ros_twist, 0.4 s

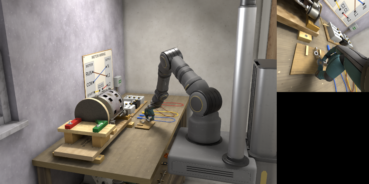R 407 -398 38, 0 0 -100, 77 -64 0, 9, tips 14 23 90, 15 54 91, 6 37 56. Base. Camera -3 1042 612, 30 -92 -26, -95 -31 -2

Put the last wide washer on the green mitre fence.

twist: {linear: {x: 0.060, y: 0.099, z: 0.183}, angular: {x: 0.00, y: 0.00, z: 0.00}}
gripper: {position: 0.007}
thumb: {thumb_x: 0.000, thumb_y: 0.000, thumb_z: 0.000}
index: {index_x: 0.000, index_y: 0.000, index_z: 0.000}
middle: {middle_x: 0.000, middle_y: 0.000, middle_z: 0.000}
cmd_vel: {linear: {x: 0.000, y: 0.000}, angular: {z: 0.000}}
